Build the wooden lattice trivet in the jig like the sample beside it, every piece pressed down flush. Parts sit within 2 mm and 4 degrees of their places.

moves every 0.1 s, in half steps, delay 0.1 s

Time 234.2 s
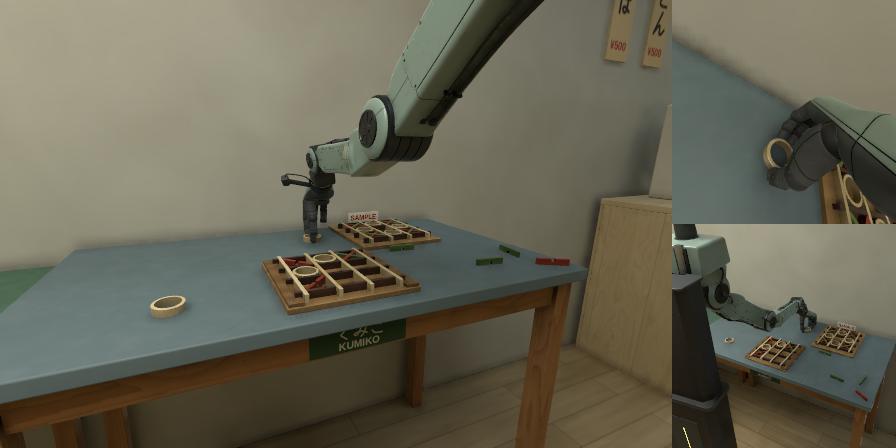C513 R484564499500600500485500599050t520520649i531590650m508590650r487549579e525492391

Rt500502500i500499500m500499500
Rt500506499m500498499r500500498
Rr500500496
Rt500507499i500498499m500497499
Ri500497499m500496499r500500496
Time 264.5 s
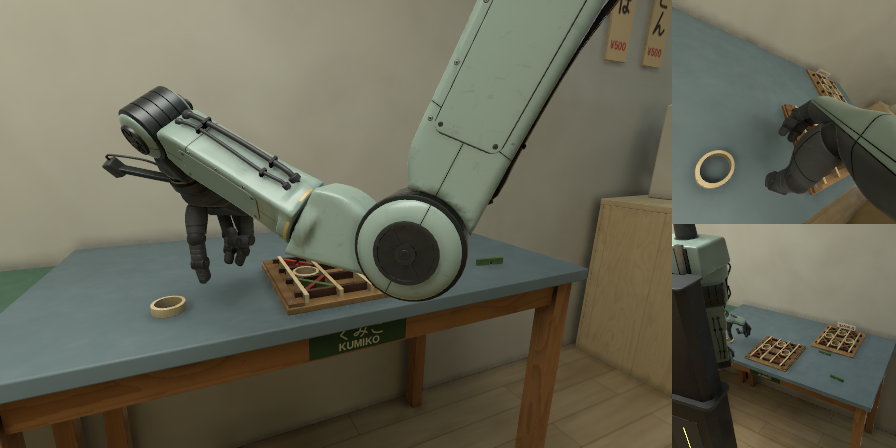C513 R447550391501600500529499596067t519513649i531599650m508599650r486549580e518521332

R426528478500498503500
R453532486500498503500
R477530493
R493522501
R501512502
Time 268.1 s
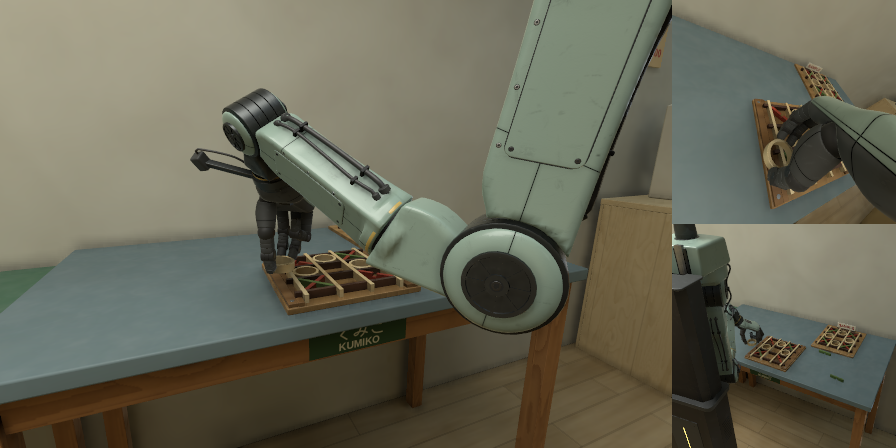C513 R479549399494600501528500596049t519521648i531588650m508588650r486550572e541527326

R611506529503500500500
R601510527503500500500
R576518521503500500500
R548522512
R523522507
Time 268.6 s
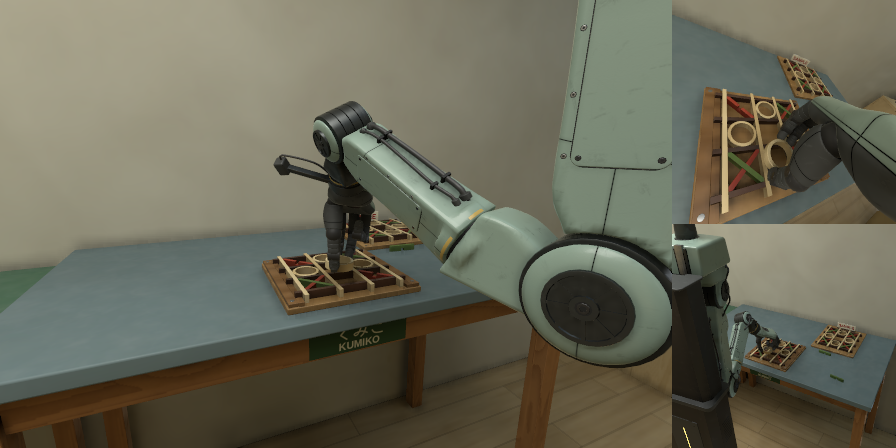C513 R504552407493600503527499596049t519521648i531588650m508588650r486550572e556528316

R507518502
hold
R500502500
hold
hold
R500504500501502502500
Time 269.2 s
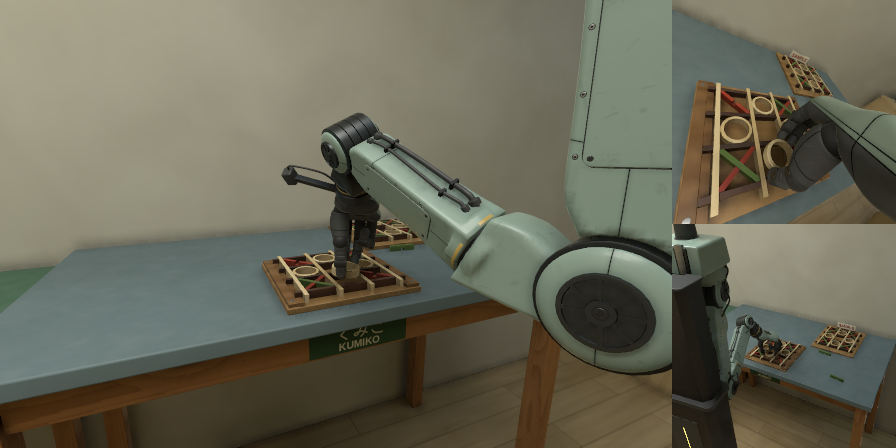C513 R506555407493600503527499596049t519521648i531588650m508588650r486550572e558528313

R500508500504502502500
R500508500
R502508499
R504506499
R506504498
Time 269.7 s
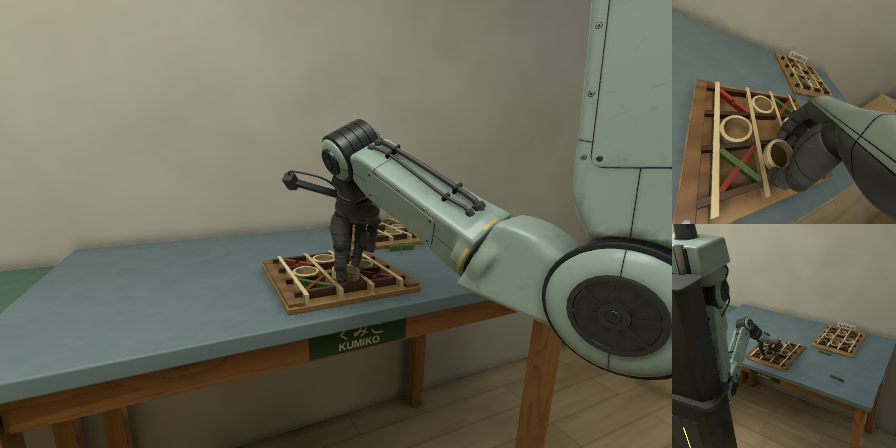C513 R507557407493600505528497596049t519521648i531588650m508588650r486550572e559528312

R503502497499500496500
R497502500495500491500
R494502502494500489500
R495502504495500491500
hold
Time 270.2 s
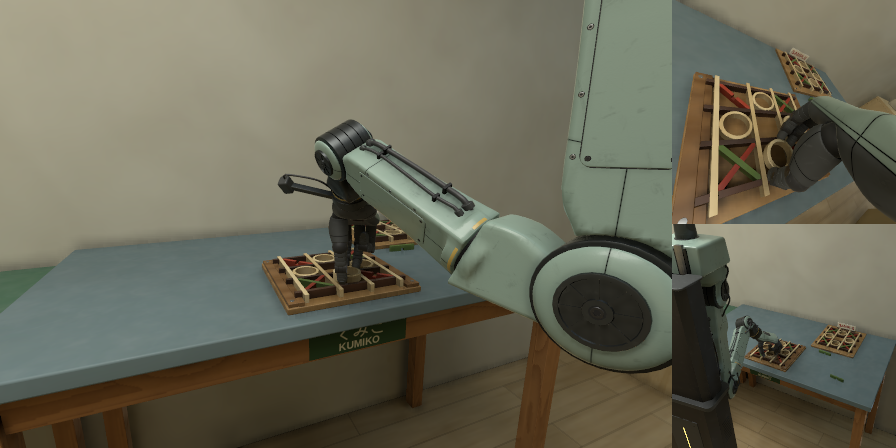C513 R507557407499600502528498596049t519521648i531588650m508588650r486550572e558528314

R498500501
hold
hold
R500502500t501504500i500498500m500498499
Rt500501500i500499500m500499500
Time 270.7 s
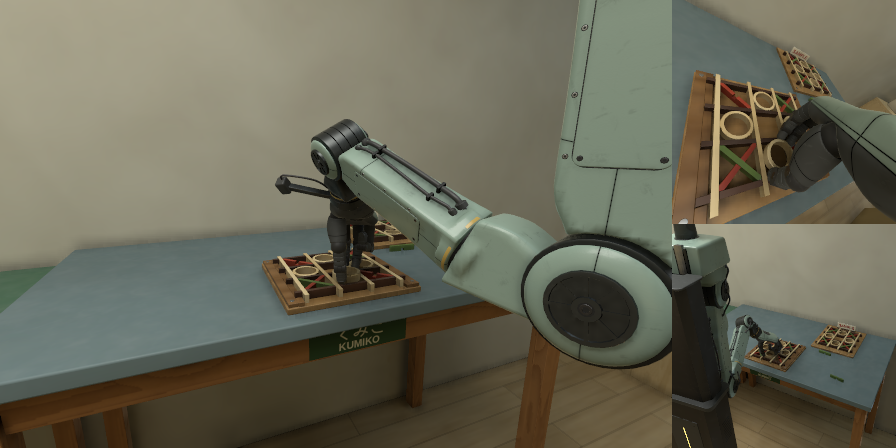C513 R506557408500600502528499596049t519521648i531588650m508588650r486550572e556528315

Rt500499500i500501500m500501500
R500500500
Rt500499500i500501500m500501500
R500498500t500498500i500501500m500501500
Rt500496500i500503500m500503500
Rt500495500i500504500m500504500
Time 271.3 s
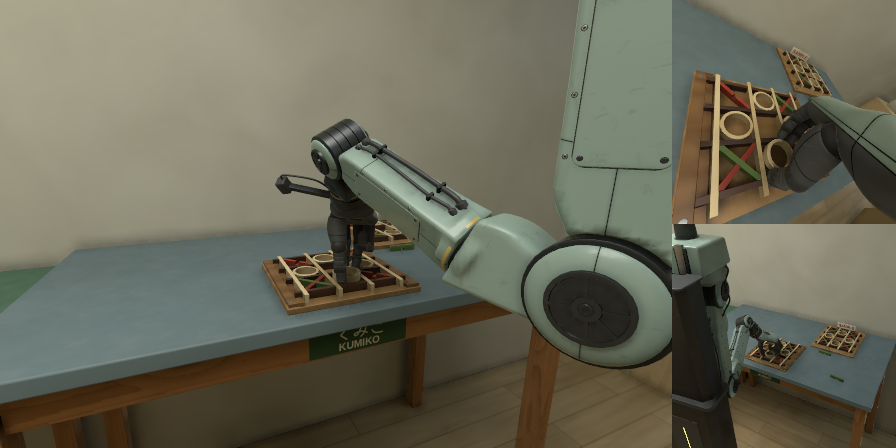C513 R507557407500600502528499596052t519519649i531590650m508590650r486550572e556528315

Rt500498500i500505500m500505500r500499503
Rt501500500i500503500r500499506
Rr500499506
Rr500500504
R503496507499500498500t500501500m500500499r500500502
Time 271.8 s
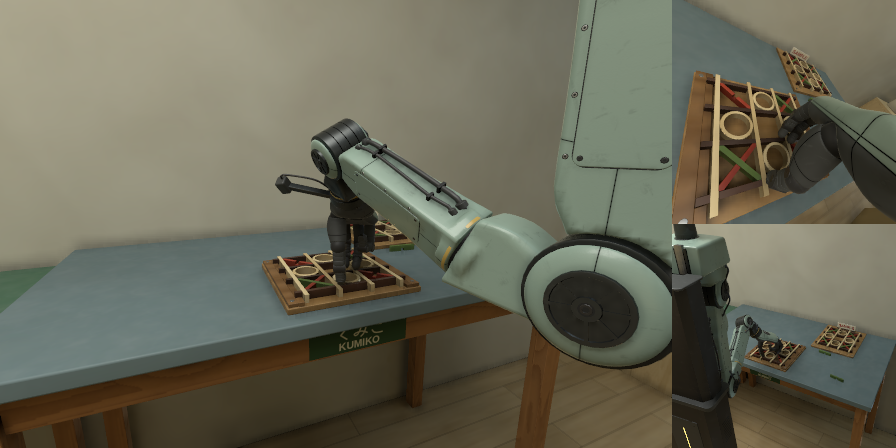C513 R507557407500600502528498596060t519516648i531595650m508596650r487548578e556528315

R504494515497500500500r500500502
R505496519
R505502519
R504508512
R501510504500500500500
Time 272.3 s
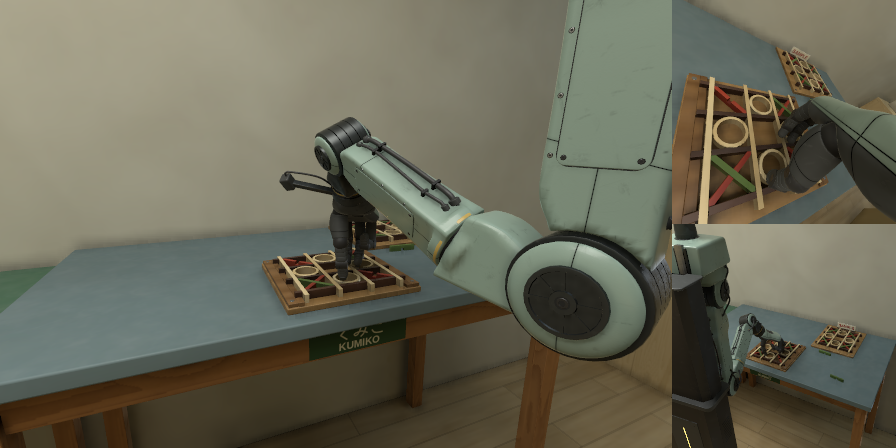C513 R508557412500600500528500596059t520517649i531595650m508596649r487548580e554528318

R500508500
hold
hold
R500496500t500503500i500496499m500497500
R502486499t500507500i500493499m500494500
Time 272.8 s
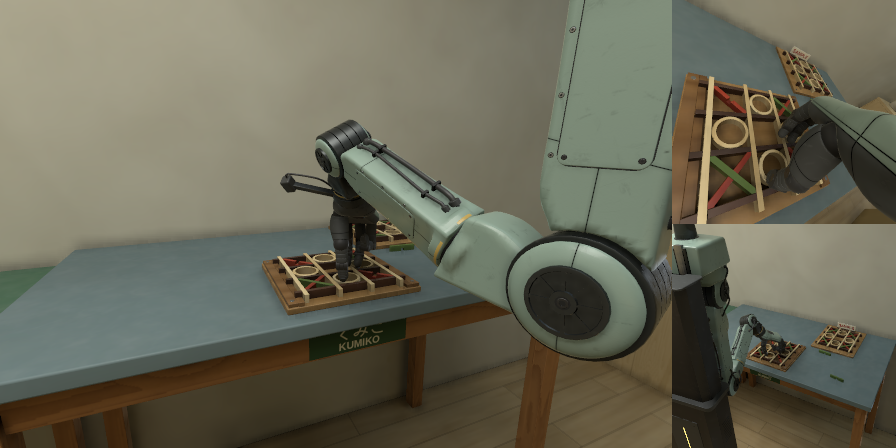C513 R508557412500600500528500596059t519517648i531595650m508596649r487548580e554528318

R507474502t500510500i500490500m500491500
R518464506500498500500t500511500i500489500m500489500
R541466516500492500500t500510500i500489500m500489500
R563472524500488500500t500509500i500496500m500490500
R579484529500486500500t500502500i500496500m500496500
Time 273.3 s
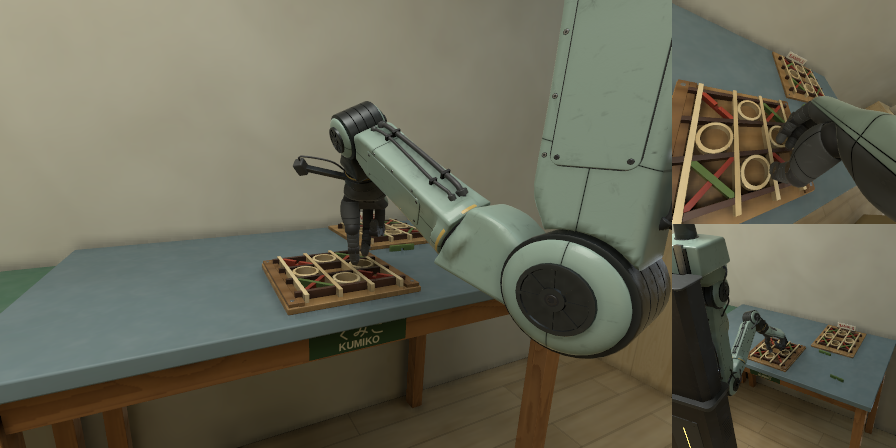C513 R514550414500600500524500597030t519531649i531580650m508581650r487548580e554528318

R586494531500486500500t500503500i500497500m500497500
R588498532502486499500t500500499i499500500m500499500
R586500534502486499500t500505499i500499500m500498500r500500497
R587500535502486499500t500501500i500499500m500499500r500499500
R590500535502484499500i500499500r500500501
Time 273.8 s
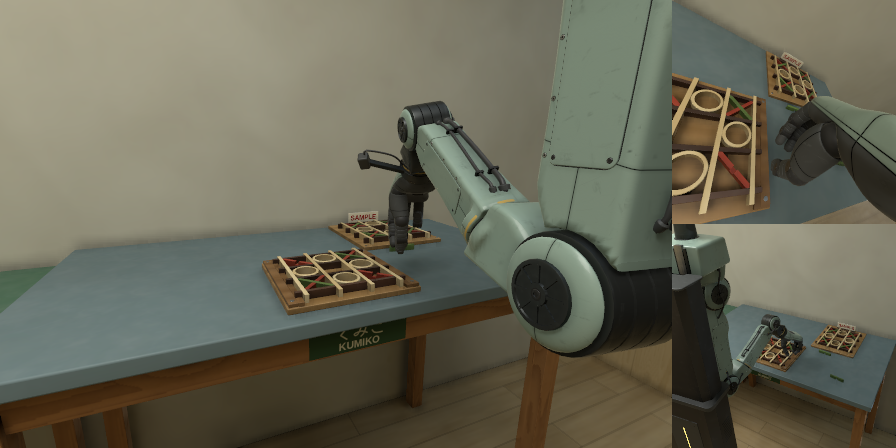C513 R538549423499600500510500599022t520536648i531578650m508576649r487548578e554528317

R592500534502484499500t500498501
R593500533500484497500t500499500
R597500538500484497500t500504499i500498499m500498499r500500498
R603500538500484500500t500501500i500501500m500501500r500500499
R609500540500482500500t500504500i500499500m500499500r500500499
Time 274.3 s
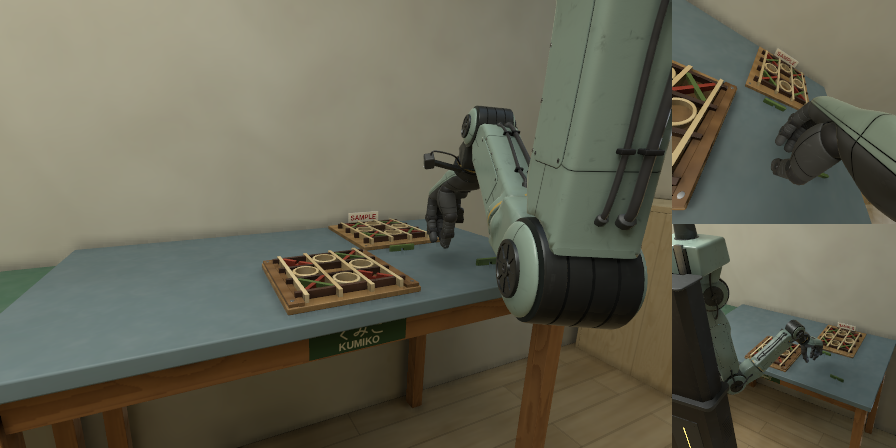C513 R564549434499600500494500600020t520536648i530576649m508575649r487548579e555528326

R611504542500480497500t500503499m500499500r500500497
R608514542500482497500
R596524536502484499500t500498501i500500501m500501501r500500502
R570532526502488499500
R544534516502494499500t500497501
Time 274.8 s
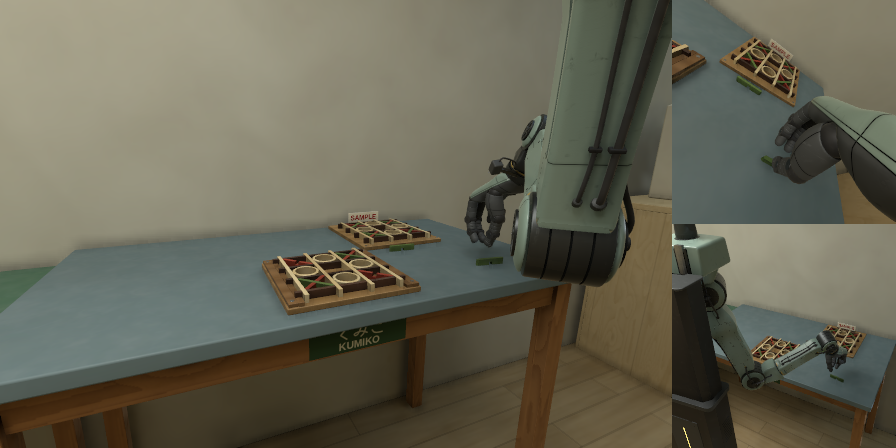C513 R592553445499600500477500597019t520538648i530576650m508575650r487548578e566524344

R521530507500498497500
R506522501
R500512500500500500500
hold
hold
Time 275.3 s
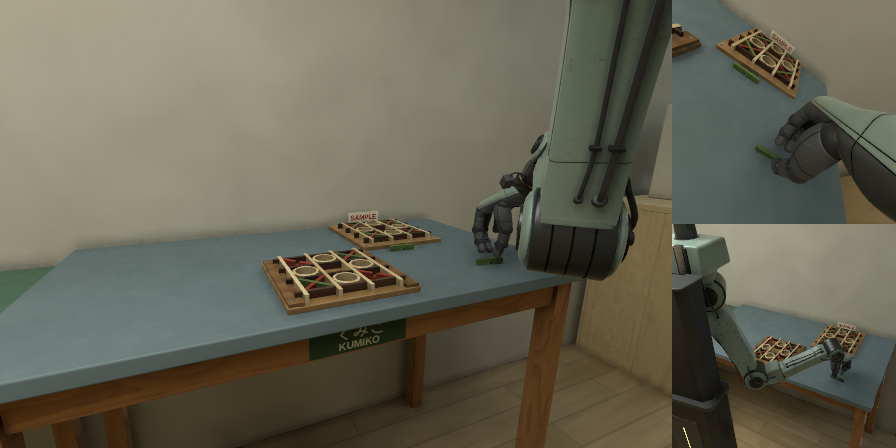C513 R596559446499600500475500597021t519536649i530576650m508576650r486548580e569523346

hold
R497512500t500502500i500496500m500497500
R497524500t500505500i500493500m500494500
R497524500t500505500i500493499
R500516500t500505500i500493499m500494499
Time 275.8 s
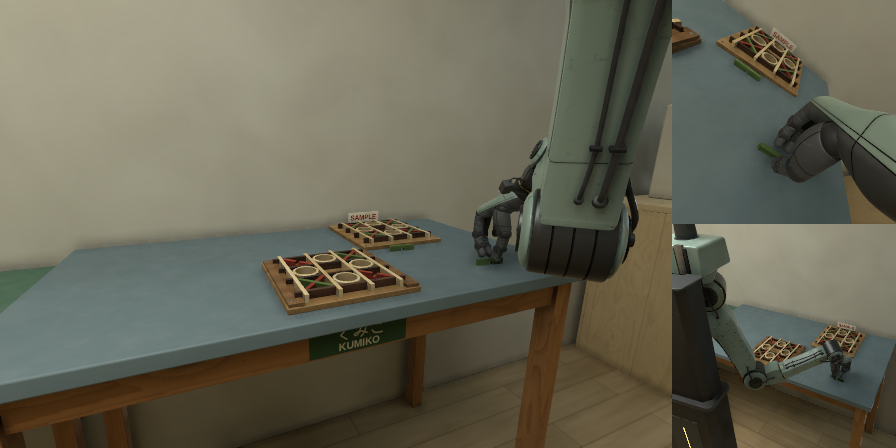C513 R596562446499600500475500597013t520539649i530571651m508572650r486548580e569524345

R500508500t500504500i500494500m500494500
Rt500504500m500495500
Rt500501500i500498500m500499500
Rt500504499i500498499m500499499r500500499
Rt501506498m500499498r500500496
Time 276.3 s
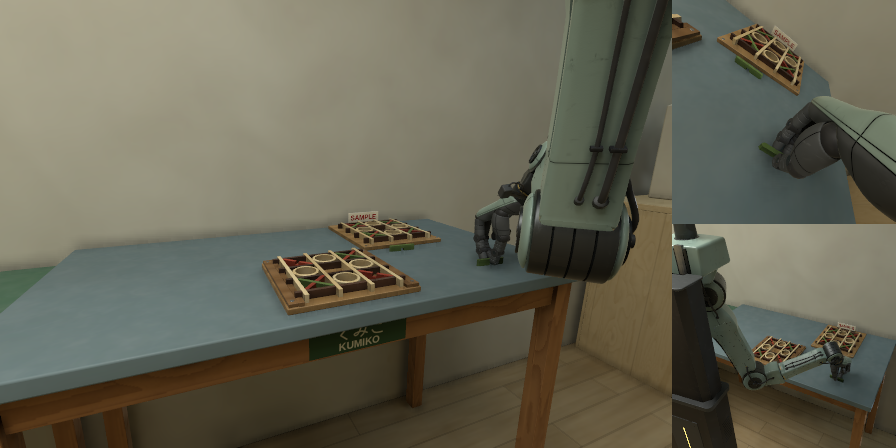C513 R596563446499600500475500597005t519542649i531566651m508567650r486548580e568524345

Rt501507498i499496499m500496499
Rr500500496
Rm499496499r500500497
R500498500r500500497
R500490500
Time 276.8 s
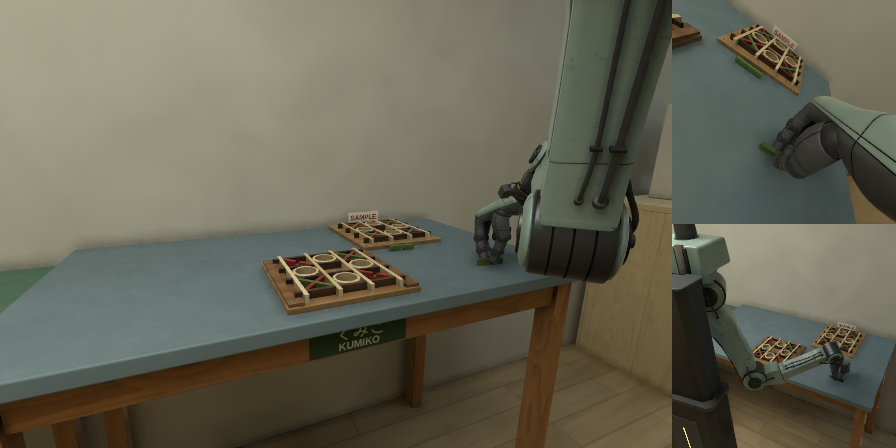C513 R596563446499600500475500597004t520543649i531565651m508566650r487549574e568524345

R500478500r500501498
R495464497502498499500
R484456493500494500500
R458452483498486501500
R435456473500478503500
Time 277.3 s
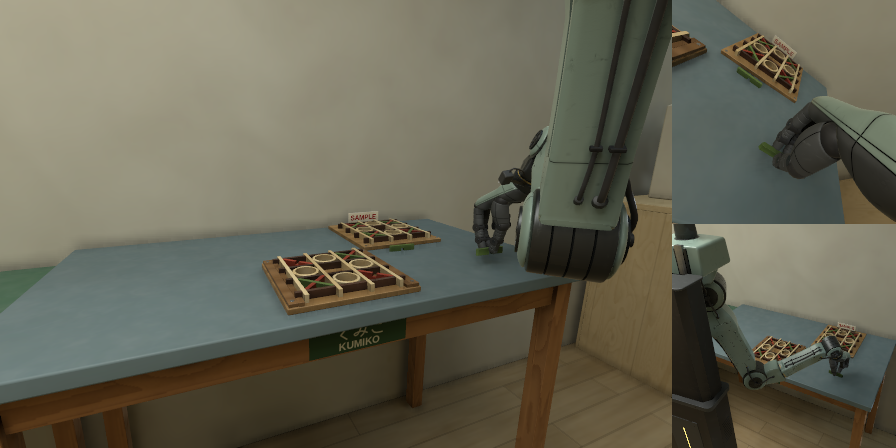C513 R593555445500600500472500596004t520543649i531565651m508566650r486550572e568524345

R410470462500470503500
R394484454498464504500
R387494452497462505500
R386500451497462505500
R386502451497462505500
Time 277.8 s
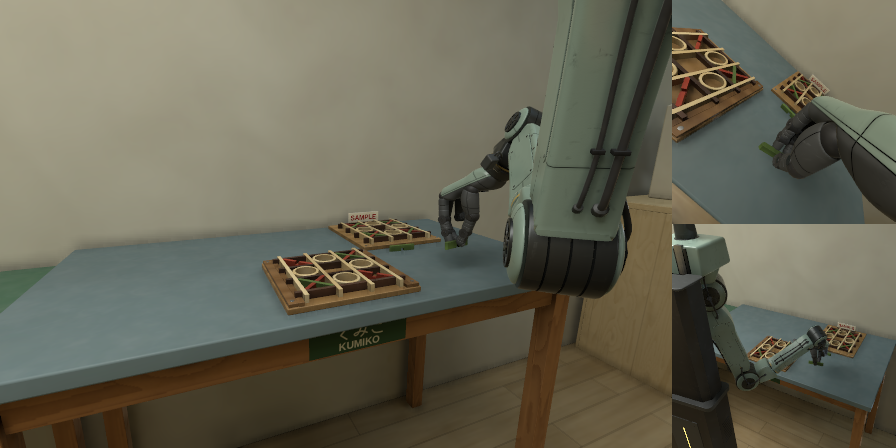C513 R567549433498600499444500583004t520543649i531565651m508566650r486550572e562526339

R386500451497462505500
R384500452497462505500
R386502453498462507500
R391506454497464505500
R402510458497466505500
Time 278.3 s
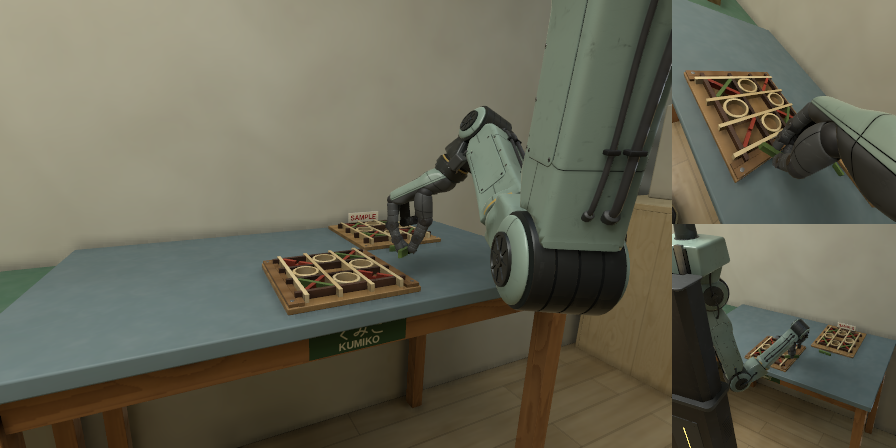C513 R536549420496600496419499558004t520543649i531565651m508566650r486550572e556528331

R425518468497474505500
R451524480498484504500
R474522490500492503500
R492516496
R499510498
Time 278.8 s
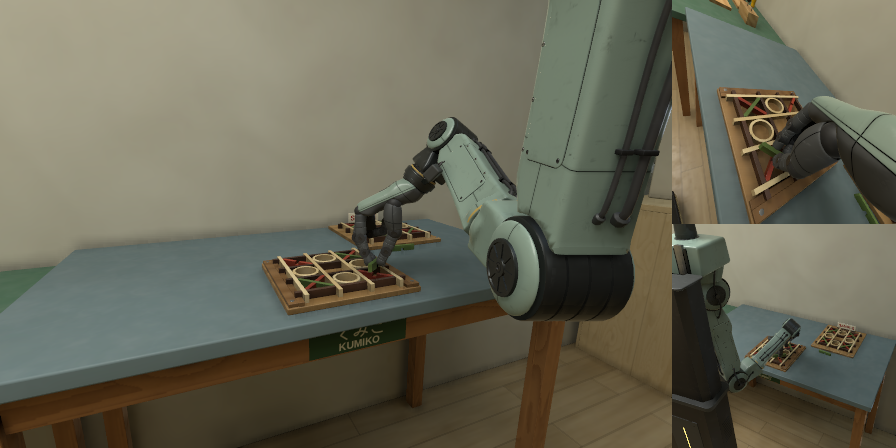C513 R521554413495600493410498544004t520543649i531565651m508566650r486550572e554528328

R500504500498500501500
hold
hold
R502504499501498504500
R502506499501496507500
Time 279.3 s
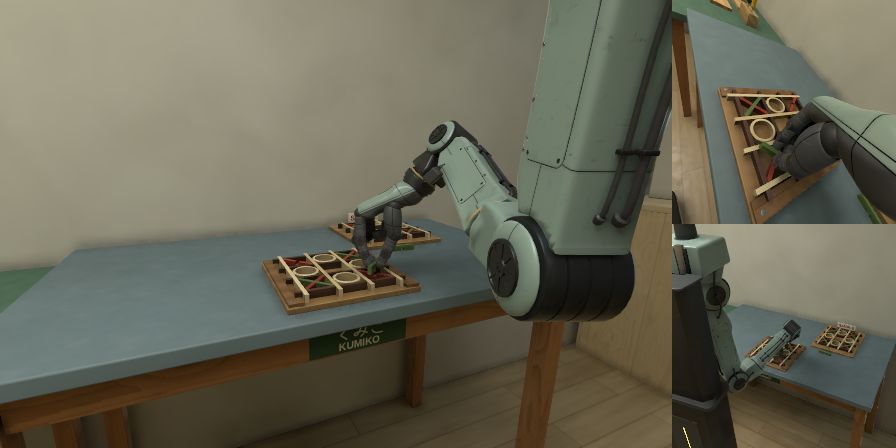C513 R521555413494600493410497543004t520543649i531565651m508566650r486550572e554528328

R500508500501496504500
R501508502t500505499i499495498r500501499
R501506504
R503502507
R503502503506500498500
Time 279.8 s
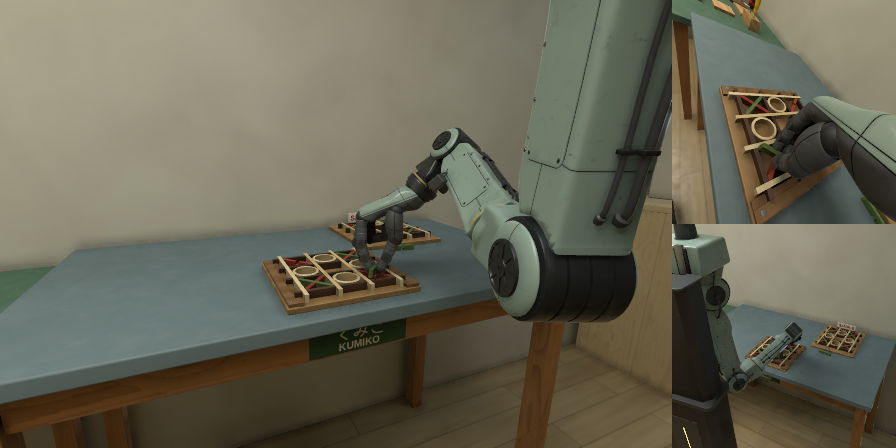C513 R521557414491599493409495541004t519542649i530564650m508566650r486550571e554528328

R499504498509500495500
R498504494509500495500
R498502494507500497500
R497502497504500499500
hold
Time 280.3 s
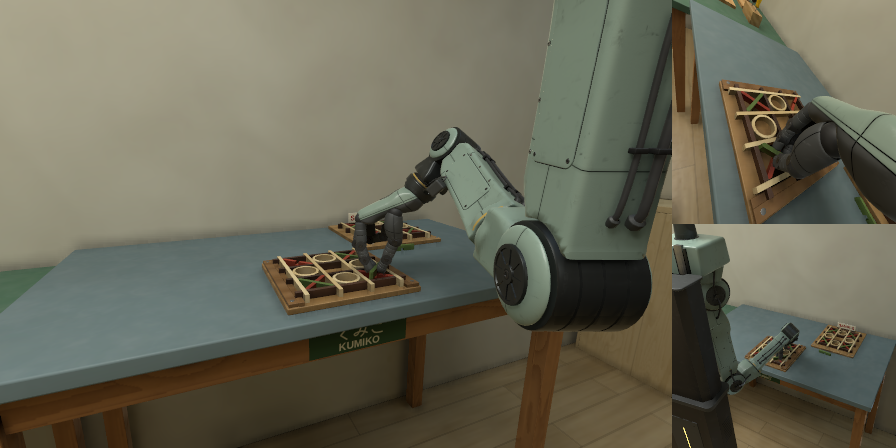C513 R521557413494600500409495541004t519542649i530564650m508566650r486550571e554528324

R500502500
hold
Rt501505499i500498499m500498499
R500504500t500502500i500499500m500499500
Rt500499500i500501500m500501500
hold
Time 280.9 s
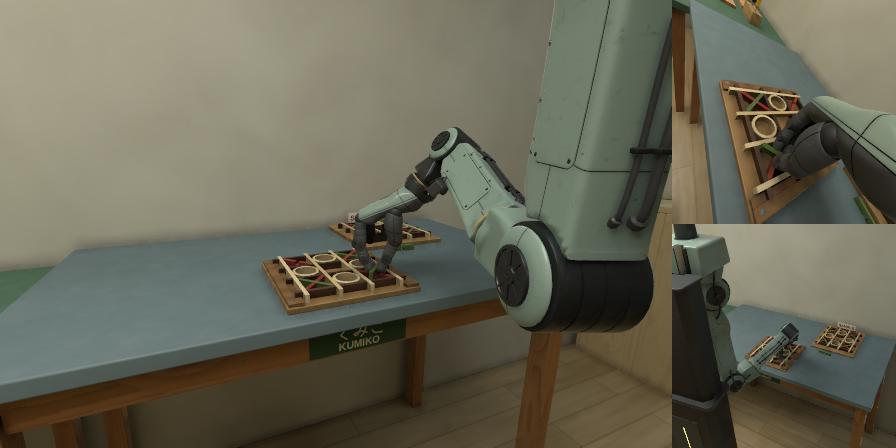C513 R521557413494600500409494541004t519542649i531565650m508566650r486550571e554528324

R500502500t500498500i500501500
Rt500498500m500501500
R500500500t500495500i500503500m500503500
Rt500492500i500508500m500507500r500499503
Rr500498505
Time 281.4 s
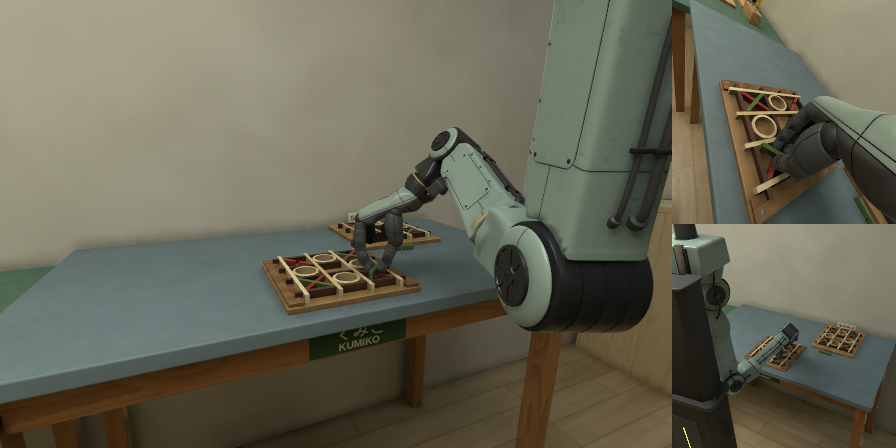C513 R521557413494600500409495541008t519540649i531567651m508568650r486550571e554528324

Rt501495500i500505500r500499506
Rr500499505
hold
Rr500500502
R498500501500500497500t500500499
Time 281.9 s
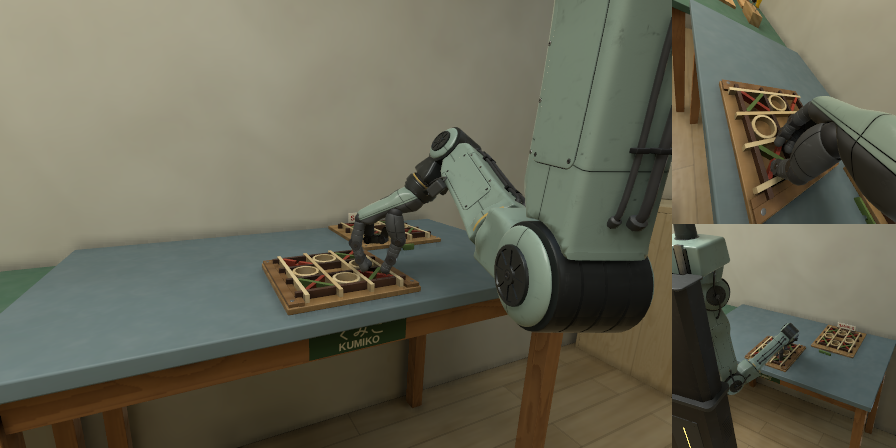C513 R521557413494600500409494541021t520534649i531574650m508574650r487548578e554528324

R490496503499500493500t500501500r500500501
R479494506500500490500t500502500m500500499
R476496509499500493500t500503500
R479502509500500497500t500504500
R487508506
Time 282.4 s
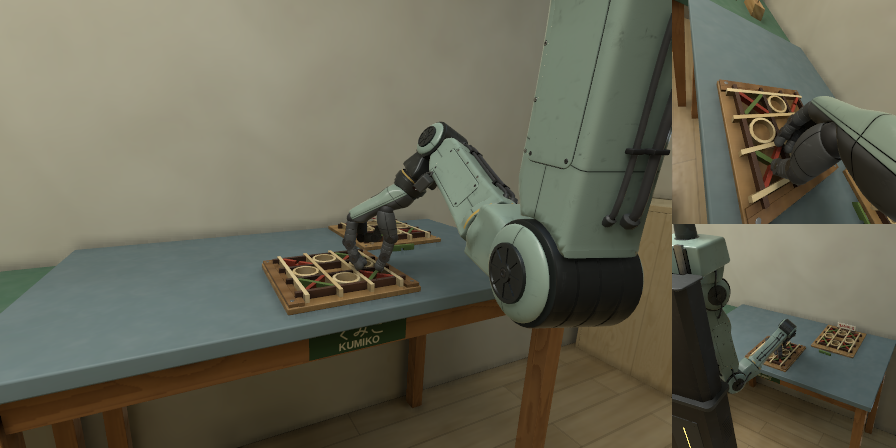C513 R518556414500600500409500541020t520535648i531574650m508574650r487548580e553528326

R497510503
R500508500
hold
hold
hold
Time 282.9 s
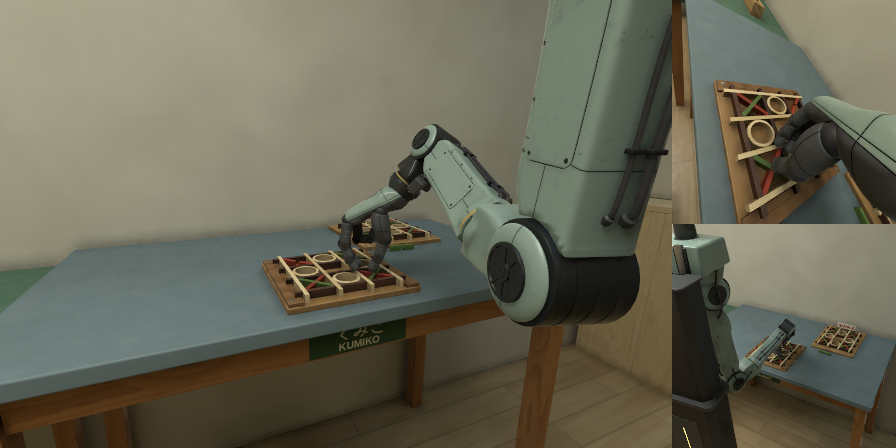C513 R516557415500600500409500541017t520538648i531574650m508574649r487548580e553528327

R500504500t499499500i500499499
R500498500t499500500
R501488502t500504499i500497499m500498499r500500498
R504474505500502500500r500500496
R508466514500506500500
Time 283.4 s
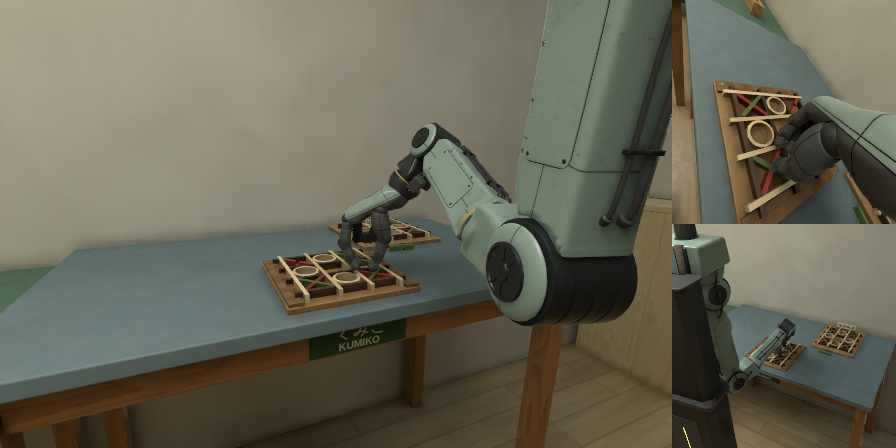C513 R516556415500600500409500541015t519539648i531573649m508574649r487548579e553528327

R522470536501516502500t500497501i500502501m500502501r500500502
R535478562501526504500t500501500i500501500m500500501r500500502
R548488585502534506500t500502500i499500500m500499500r500501499
R556496599504540505500t500499500i500501500m500501500r500500501
R557500603505542503500m500500501
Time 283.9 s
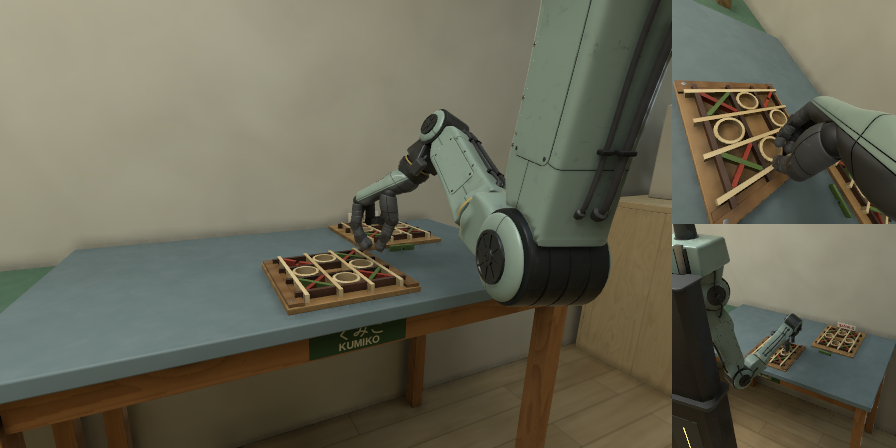C513 R523550429497600501418497557012t520542648i531572649m508573649r487549578e554527336

R558500605507544502500m500500501
R558500605507544502500r500500501
R558502605507544502500
R555510600507542502500
R550520591508538501500
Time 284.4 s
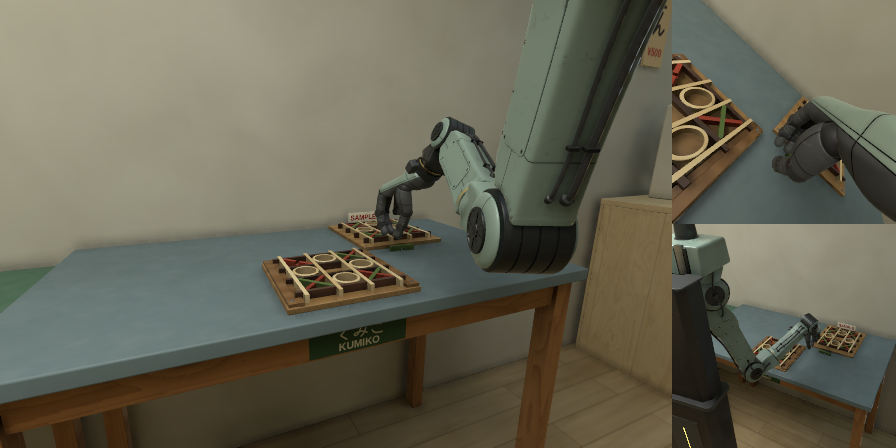C513 R539550458495600506448492585015t520539648i531573650m508573650r487548579e556523350

R537530568507528499500
R524534542504518499500
R512530521504510499500
R503522507
hold
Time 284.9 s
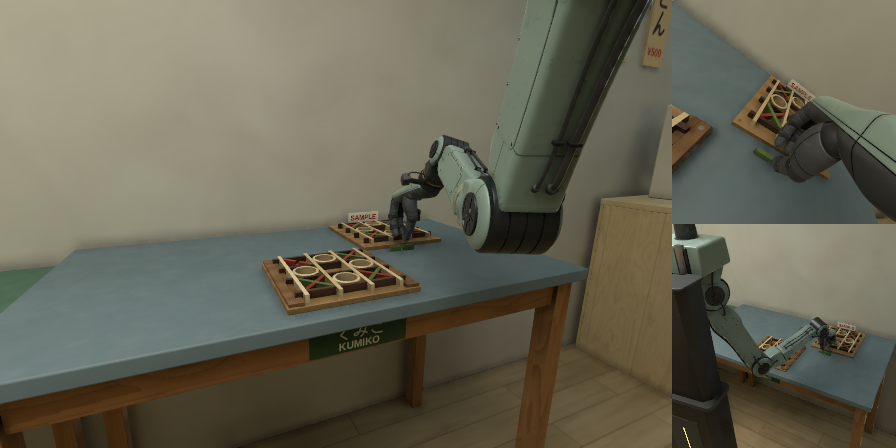C513 R547557474496599511469489594015t520539648i531573650m508573650r487548580e557521357

R499504498
hold
hold
R499506498
R499514498
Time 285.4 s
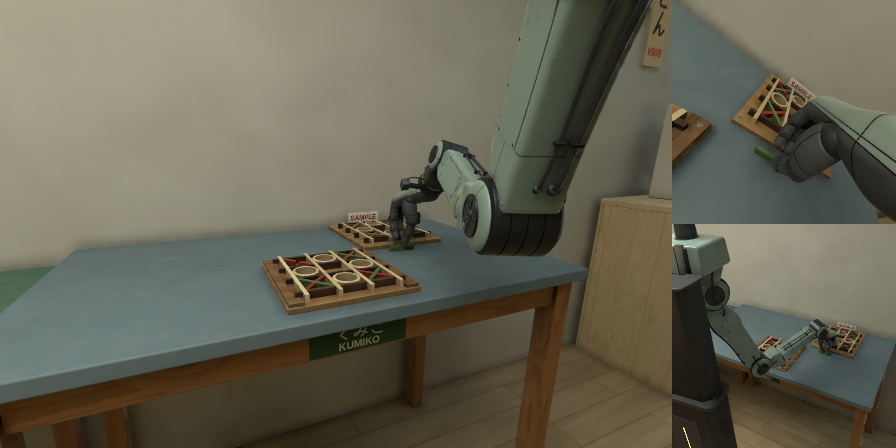C513 R547559474496599512469488594015t520539648i531573650m508573650r487548580e557521357

R500518500
R500516500
R502514499
R502512499
R500508500
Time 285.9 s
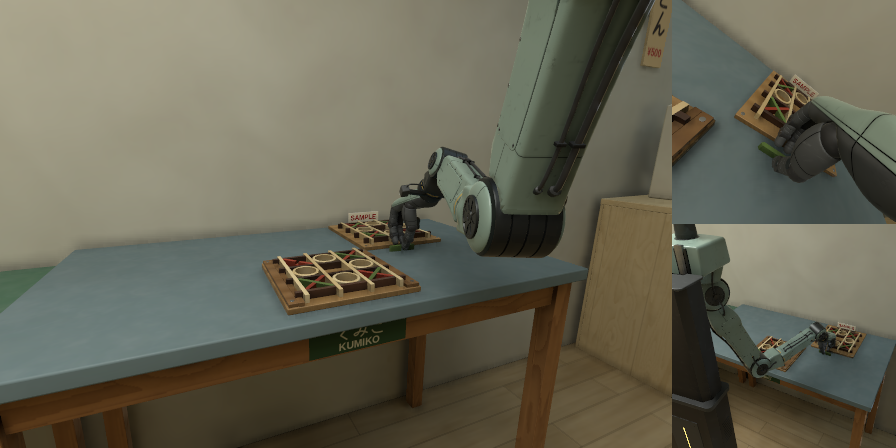C513 R547563474496599512469488594015t520539648i531573650m508573650r487548580e557521356

hold
hold
hold
Rt500502501i500498501m500496500
Rt500503501i500496501m500494500
Rt500504500i500495500
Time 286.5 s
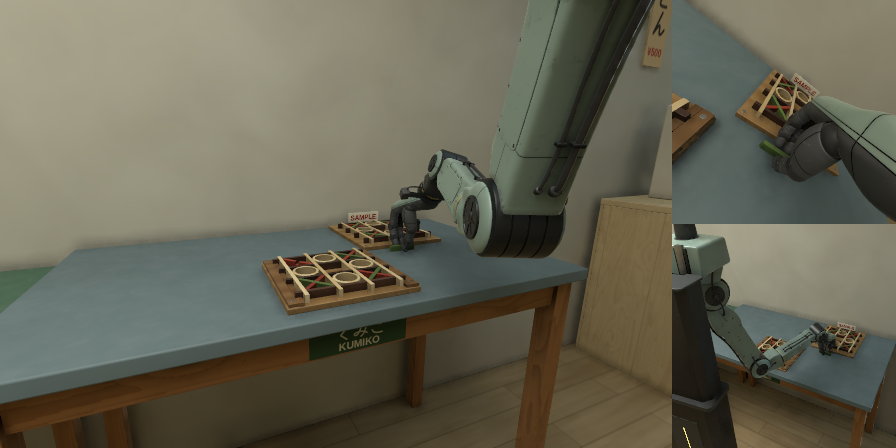C513 R547564474496599512469488594013t520540649i531573650m508571650r487548580e557521356

Rt500506500i500493500m500494500
Rt500505500i500493500m500494500
Rt500501499i500498499m500499499
Rt500505498i499498498m500498498r500500499
Rt501507497r500500496
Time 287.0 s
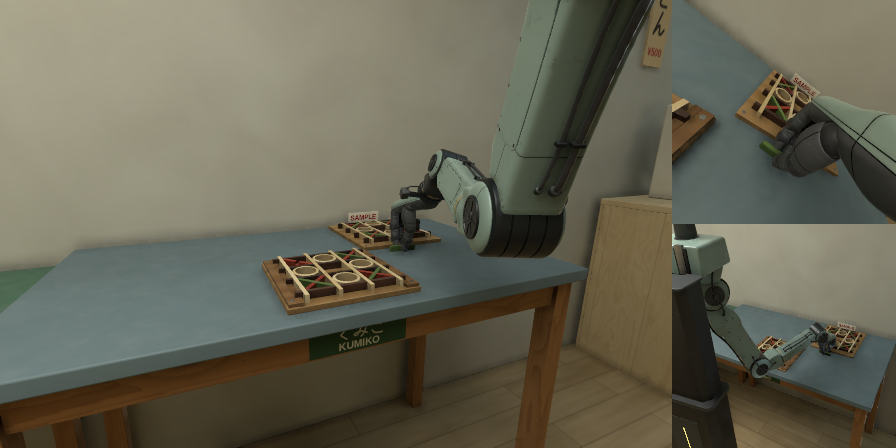C513 R547564474496599512469488594005t519542649i531566651m508566650r487548580e557521356

Ri499497499m500497499
Rr500500496
Rr500500497
hold
Rt500506499r500501497
R500494500
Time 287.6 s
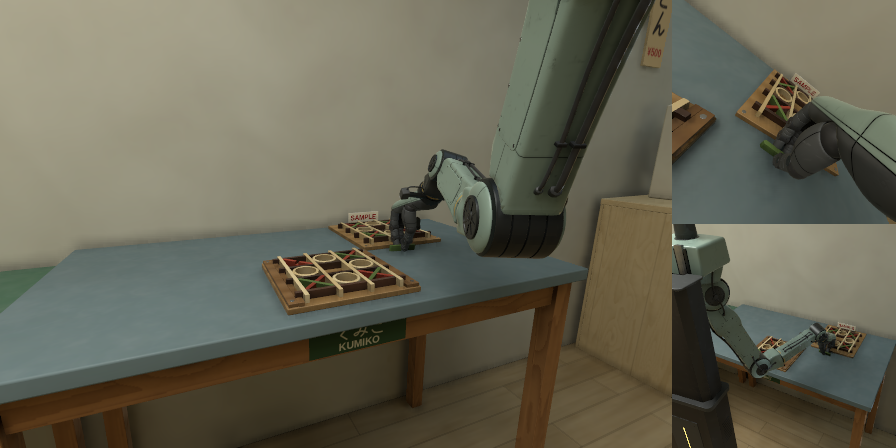C513 R547564474496599512469488594004t520543648i531567650m508566650r487549574e557521356

R500484500
R500470500
R499458498
R495452497500498500500
R485452491498494501500
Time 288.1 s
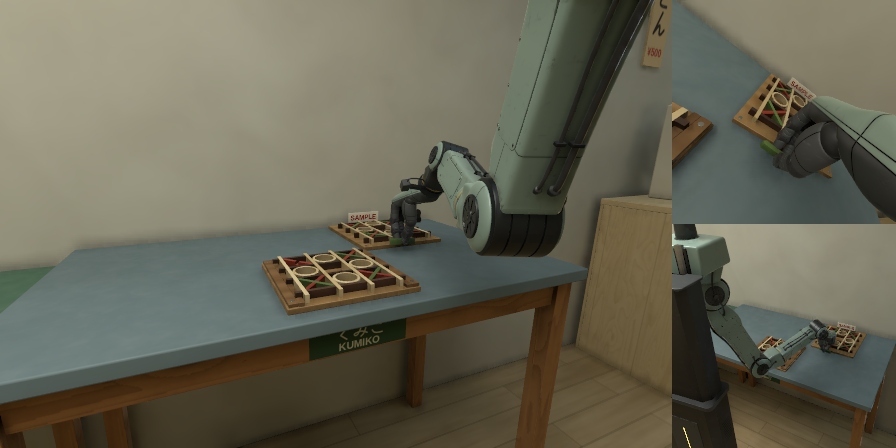C513 R547558474496599512469488594004t519543649i531567650m508566650r487549571e557521356

R465462479498488501500
R441476465498478501500
R420488451498470501500
R410496442497466503500
R403500440497462503500
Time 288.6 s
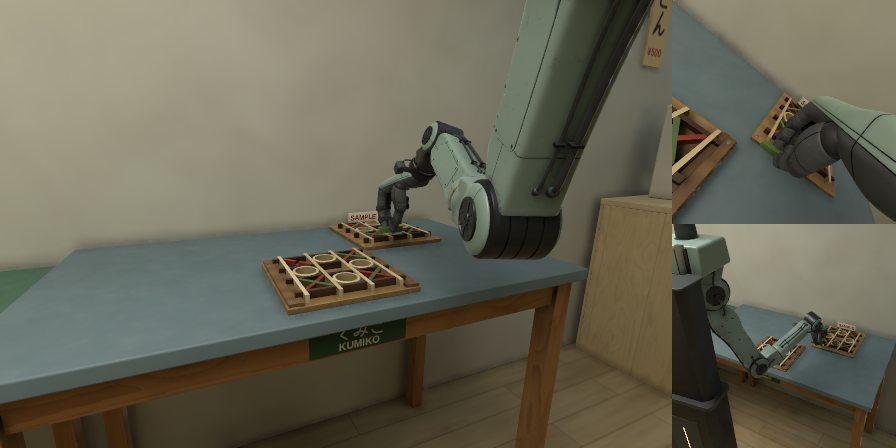C513 R535549467494599511455488588004t519543649i531567650m508566650r487549571e555522354

R401500441497462503500
R401500441494462502500
R400502439494460502500
R400502439497462503500
R399500438497462503500
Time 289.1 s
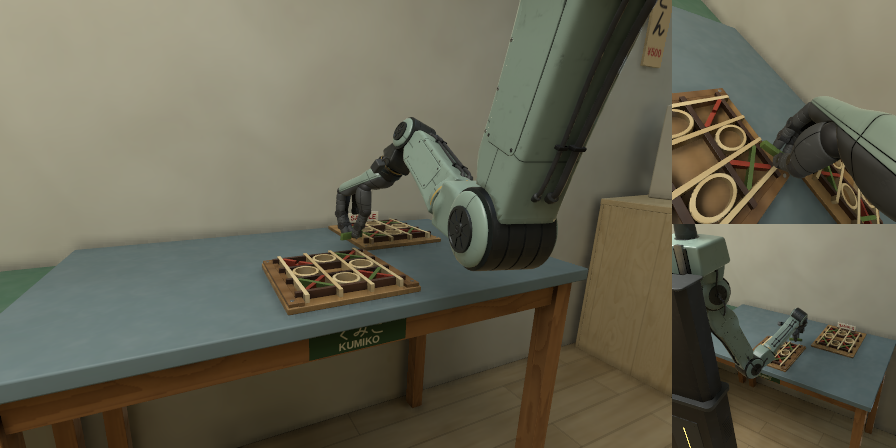C513 R508549449490599504426490567004t519543649i531567650m508566650r487549571e550523350

R403502440494462502500
R409508445496464501500
R425516455497472503500
R447522469497480503500
R469522481497488503500
